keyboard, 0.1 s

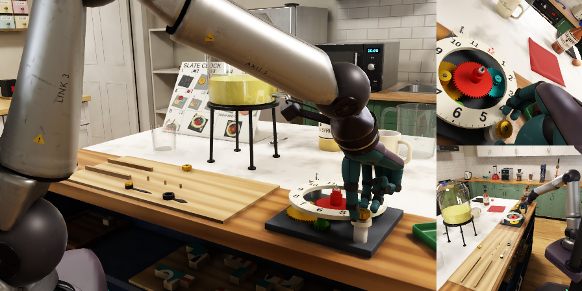R 230 284 658, 0 100 -2, 70 1 71, 37, tips 14 21 124, 24 73 125, 6 73 125, -10 40 66, -21 39 59. Base. Camera 359, -1 25 97, 100 3 0

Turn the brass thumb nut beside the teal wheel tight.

> q12
